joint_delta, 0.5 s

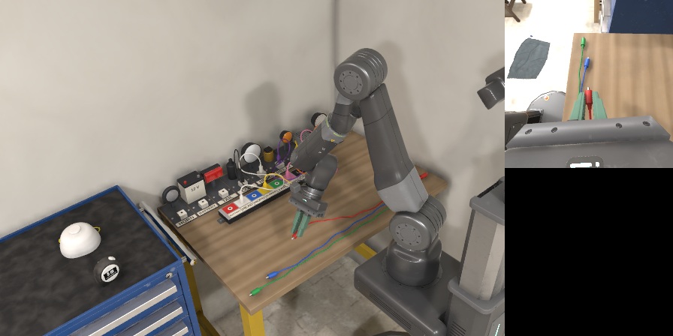R joints -17 32 111 52 44 58, 361 175 103, -8 55 -83, 99 14 0, 13. Torso joints 465. Base. Camera -547 872 1205, 68 -42 -59, -58 -81 -9

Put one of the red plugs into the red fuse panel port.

R388439364148615820487 B500500500
